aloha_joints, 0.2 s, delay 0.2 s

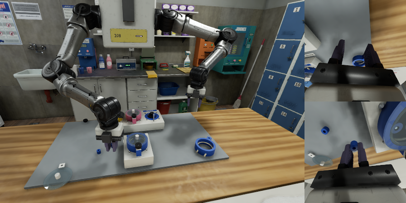R joints 44 19 -68 72 47 -80 62, 530 -107 90, 1 0 -100, 24 97 0, 15. L joints 52 71 -97 121 54 -62 35, 316 348 150, 0 0 -100, 42 91 0, 50. Torso joints 574. Base. Camera 1000 -37 504, -89 18 -42, 19 98 2
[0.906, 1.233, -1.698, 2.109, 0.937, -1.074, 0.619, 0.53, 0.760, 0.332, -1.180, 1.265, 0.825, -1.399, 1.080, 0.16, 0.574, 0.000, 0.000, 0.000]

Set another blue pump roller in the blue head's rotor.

[0.908, 1.235, -1.697, 2.113, 0.939, -1.077, 0.620, 0.53, 0.691, 0.335, -1.157, 1.582, 0.753, -1.600, 1.586, 0.00, 0.573, 0.000, 0.000, 0.000]
